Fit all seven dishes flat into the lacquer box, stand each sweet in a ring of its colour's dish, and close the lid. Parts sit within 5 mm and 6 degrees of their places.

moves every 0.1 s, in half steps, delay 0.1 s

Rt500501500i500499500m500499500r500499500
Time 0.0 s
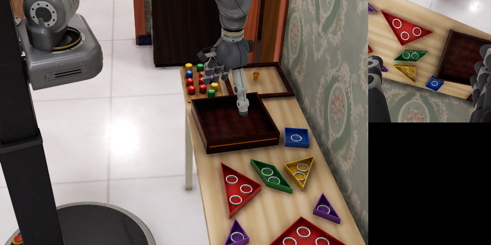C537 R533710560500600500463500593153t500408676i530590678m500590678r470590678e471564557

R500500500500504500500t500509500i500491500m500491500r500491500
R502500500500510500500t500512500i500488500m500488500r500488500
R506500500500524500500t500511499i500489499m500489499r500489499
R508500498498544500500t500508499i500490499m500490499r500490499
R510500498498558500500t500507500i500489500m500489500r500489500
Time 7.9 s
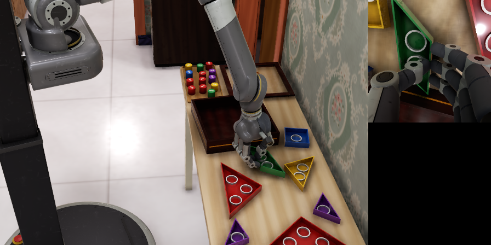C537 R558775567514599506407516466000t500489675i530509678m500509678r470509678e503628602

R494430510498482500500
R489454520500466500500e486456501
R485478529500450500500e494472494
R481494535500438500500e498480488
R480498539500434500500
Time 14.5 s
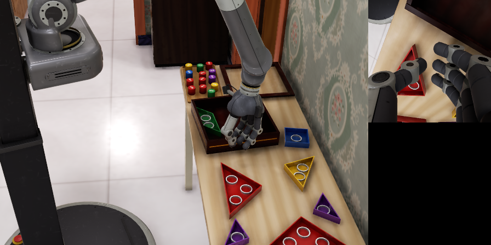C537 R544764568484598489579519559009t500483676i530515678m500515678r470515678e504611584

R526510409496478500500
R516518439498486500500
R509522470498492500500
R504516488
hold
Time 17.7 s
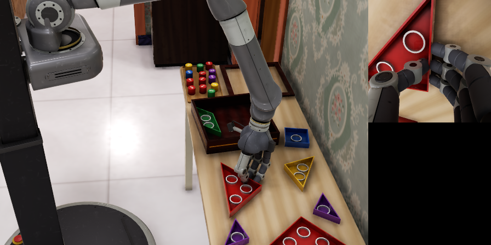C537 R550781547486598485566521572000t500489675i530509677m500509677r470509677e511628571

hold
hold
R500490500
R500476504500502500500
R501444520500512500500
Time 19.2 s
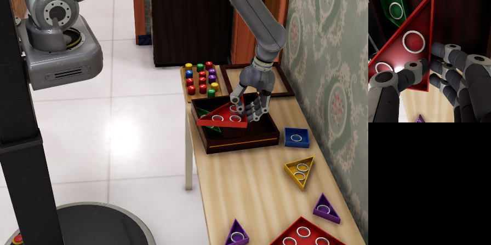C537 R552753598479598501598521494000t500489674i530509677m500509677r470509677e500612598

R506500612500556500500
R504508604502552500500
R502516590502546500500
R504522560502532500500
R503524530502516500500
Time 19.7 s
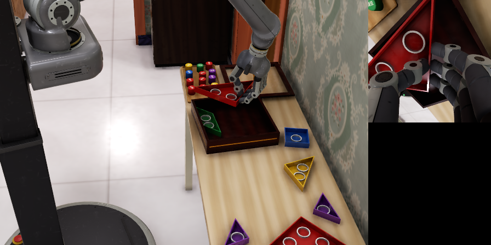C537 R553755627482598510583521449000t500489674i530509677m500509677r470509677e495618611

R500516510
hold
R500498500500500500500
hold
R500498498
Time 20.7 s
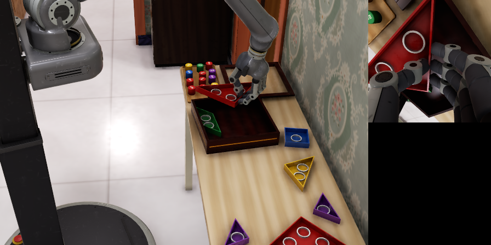C537 R554759629484598511581520445000t500489674i530509677m500509677r470509677e495621613

R498532500496500494500
R500536498496500494500
R498540498496500496500
R500538500
R500534500
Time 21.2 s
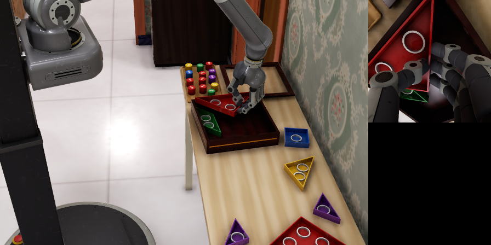C537 R553770629488599507582514444000t500489674i530509677m500509677r470509677e495628616

R500528500
R498526500
R500518502
R498512500
R500504500
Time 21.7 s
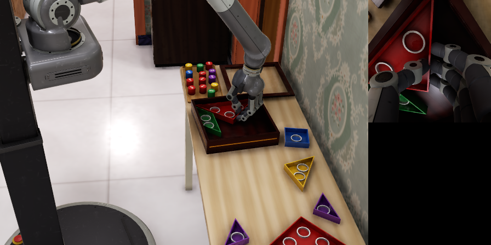C537 R553777629488599507582514444000t500489674i530509677m500509677r470509677e496635616

hold
hold
R500498500500500498500t500520490i500489495m500489495r500489495
Rt500507497i500496499m500496499r500496499
Rt500499500i500501500m500501500r500501500
Rt500498500i500502500m500502500r500502500
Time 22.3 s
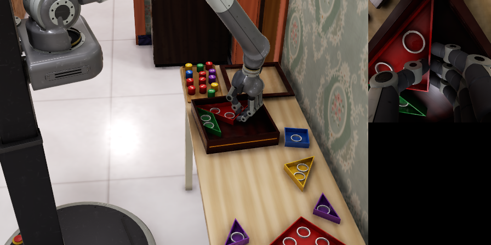C537 R553778629490599507582513444000t500488675i530509677m500509677r470510677e496635616

R500498498t500498500i500502500m500503500r500503500
hold
hold
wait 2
R498502500
hold
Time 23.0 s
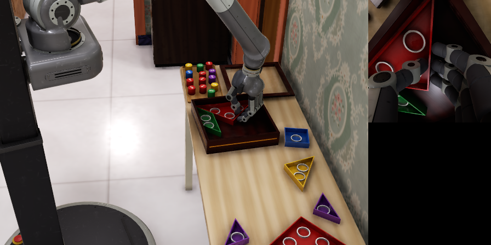C537 R553778629489599507582513444004t500485675i530512678m500513678r470513678e496634616

Rt500501499
hold
hold
R500490498500502500500
R502474494500504500500
R505450476500516500500
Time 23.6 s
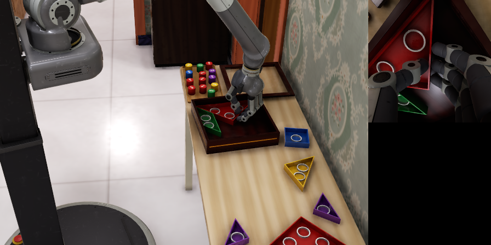C537 R553776629489599508581513443004t500486674i530512678m500513678r470513678e496634616

R506436454500532502500t500499501i500502500m500501500r500501500
R511446430502548502500t500498501e503446476
R511466412502560502500t500497501i500502500m500502500r500502500
R514486404502566502500i500502500
R514496402502570502500t500498501
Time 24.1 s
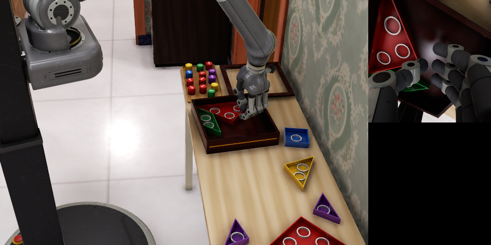C537 R556764612493599512551514415006t500485675i530514678m500514678r470514678e497620611

R514500402502570502500
R514500404500568500500
R514500402500568500500
R512500402502568500500
R514500402502568498500
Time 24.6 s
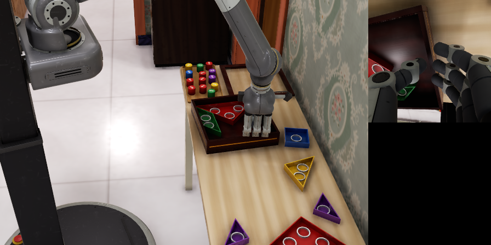C537 R560764585502599516487516402009t500483676i530515678m500515678r470515678e502618600

R514500404500568498500
R512500404500568500500e511512476
R512500404500568500500e511516478
R514500404500570498500e511516478
R514500404500570498500e511518478
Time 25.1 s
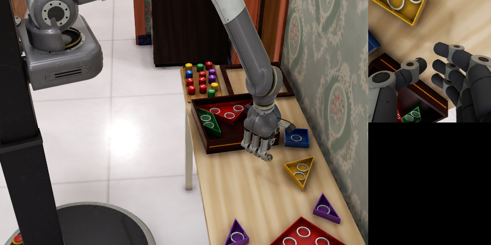C537 R564764558512599512429517431009t500483676i530515678m500515678r470515678e505620591

R514500404500568498500e511522480
R516500407500568498500
R514500406500568498500
R514500406498568498500
R516498405498568498500
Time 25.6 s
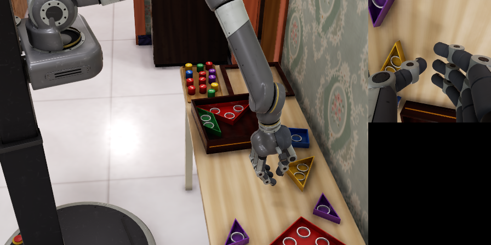C537 R568764531518598502402518490009t500483676i530515678m500515678r470515678e508627584

R514500404498570498500
R514500404498570498500
R516502409498568498500
R515506417498562498500
R513510426498554498500
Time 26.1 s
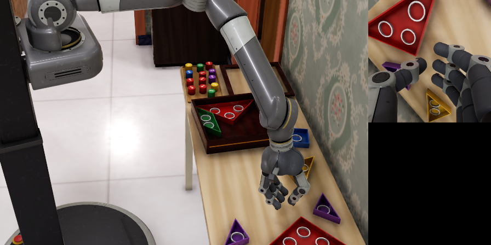C537 R572764504516598489417520552009t500483676i530515678m500515678r470515678e511639578

R508518450498536498500
R503522474498518498500
R502516492500508498500
R500504498
hold
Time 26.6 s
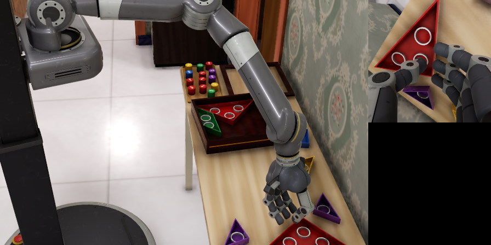C537 R574768494514598485432520571009t500483676i530515678m500515678r470515678e512649571

hold
hold
hold
R500512500
R500526500
R498536500
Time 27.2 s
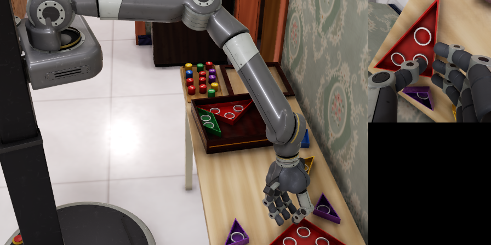C537 R573770495514598485432521570009t500483676i530515678m500515678r470515678e512650571

R498538500
R500534502e496534500
R502530502e496528498
R500522502
R500514500
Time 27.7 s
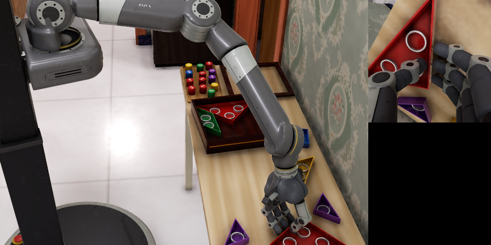C537 R573779495514598485432521570009t500483676i530515678m500515678r470515678e511657569

hold
R500502500
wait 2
Rt500504500i500496500m500496500r500497500
Rt500505500r500496500
Rt500505500i500495500m500496500r500496500
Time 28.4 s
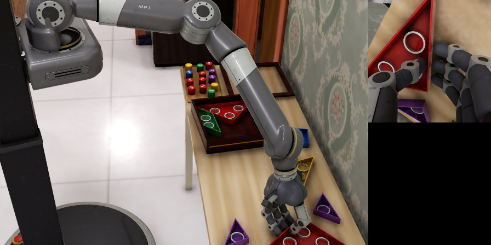C537 R573781495514598485432521570006t500484676i530514678m500513678r470514678e511659569

Rt500505500i500495500m500495500r500496500
Rt500500499i500495500r500496500
Rt500506497i500497499m500498499r500498499
Rt500517491i500492496m500493496r500493496
Rt500528485i500488494m500488494r500488494
Rt500530483i500486493m500486493r500486493
Ri500486493
